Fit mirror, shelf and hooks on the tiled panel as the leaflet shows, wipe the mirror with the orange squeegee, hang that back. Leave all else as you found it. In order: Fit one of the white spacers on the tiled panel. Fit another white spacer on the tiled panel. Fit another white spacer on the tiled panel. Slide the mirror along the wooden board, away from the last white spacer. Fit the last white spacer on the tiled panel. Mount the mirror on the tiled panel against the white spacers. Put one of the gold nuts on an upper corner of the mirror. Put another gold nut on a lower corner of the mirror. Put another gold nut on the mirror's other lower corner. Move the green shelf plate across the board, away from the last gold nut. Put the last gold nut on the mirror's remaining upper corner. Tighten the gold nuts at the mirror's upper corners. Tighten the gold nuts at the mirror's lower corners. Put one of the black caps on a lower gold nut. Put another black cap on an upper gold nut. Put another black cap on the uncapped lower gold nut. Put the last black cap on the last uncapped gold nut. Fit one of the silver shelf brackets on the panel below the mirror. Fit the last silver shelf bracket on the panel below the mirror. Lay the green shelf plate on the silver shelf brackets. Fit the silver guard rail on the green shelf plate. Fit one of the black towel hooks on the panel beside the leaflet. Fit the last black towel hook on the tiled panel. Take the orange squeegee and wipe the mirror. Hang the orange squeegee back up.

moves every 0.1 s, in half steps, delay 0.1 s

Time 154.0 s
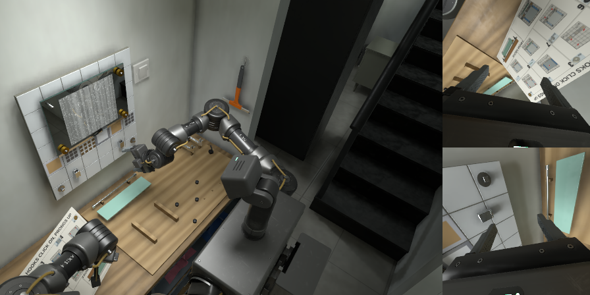C545 R432762482434563541552577464086e517700497 L425761374472590532404472495110e423672302

R493590481487510460500e441508441
R491590481487508460500e440518437
R491590481489508460500e444534436
R493590481489508462500e443550432
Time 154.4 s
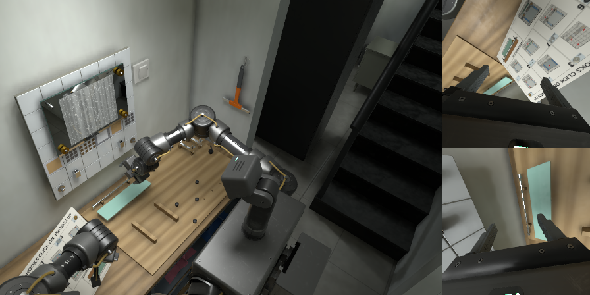C545 R430781478458582539568557454086e505702486 L425761374472590532404472495110e423672302

R493588481489508462500
R494576483490508466500
R496562485492506473500
R495540489494504483500
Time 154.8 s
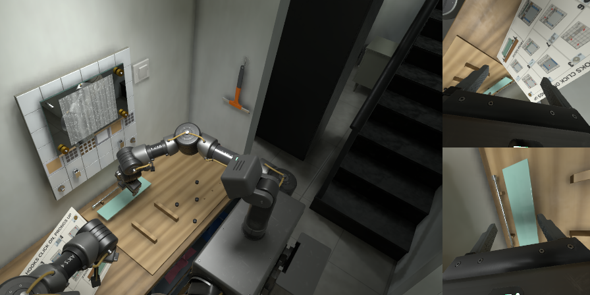C545 R429799475483593533578533447086e493713470 L425761374472591532404472495110e423672302

R497524494497504490500
R500510498
hold
R500500502500500500500
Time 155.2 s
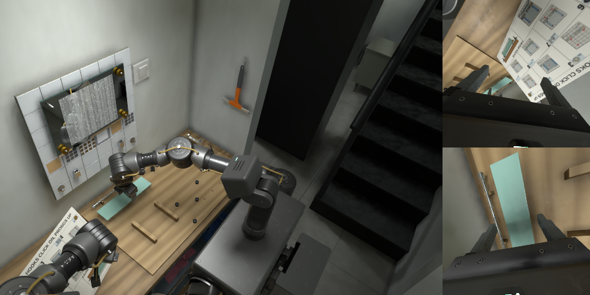C545 R428805473493595531579524444086e489719460 L425761374472590532404472495110e423672302

hold
hold
hold
hold
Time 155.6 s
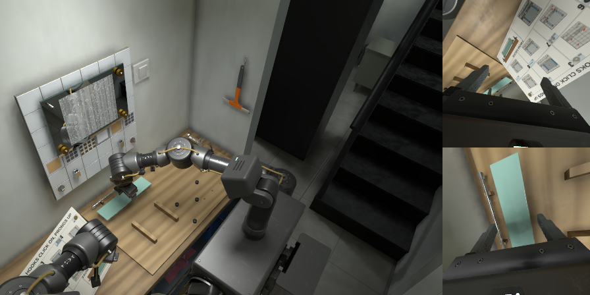C545 R428805473493595531579524444086e489719460 L425761374472591532404472495110e423672302

hold
R497522506
R493546509
R491556509
R489548509
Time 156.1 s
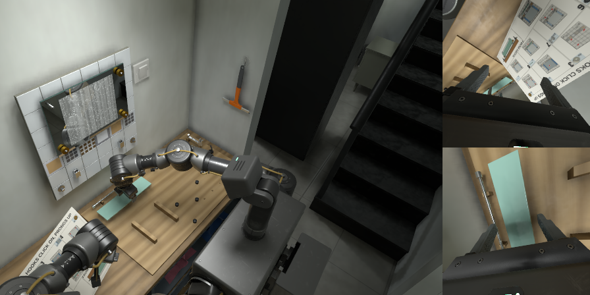C545 R427809474493595531579524444086e488722458 L425761374472590532404472495110e423672302

R491536505500498502500
R495524503
R498512502
hold
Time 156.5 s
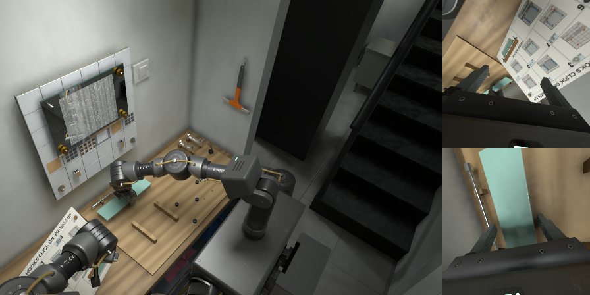C545 R426817475492595530579524444086e487729453 L425761374472591532404472495110e423672302

hold
R500500500500500500470
hold
hold
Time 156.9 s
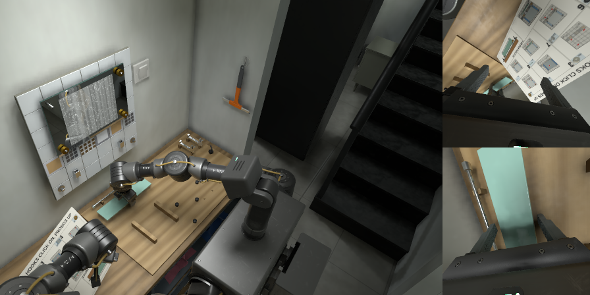C545 R425818475492595530579524444085e487730453 L425761374472591532404472495110e423672302

R500500500
hold
hold
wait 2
R500474500
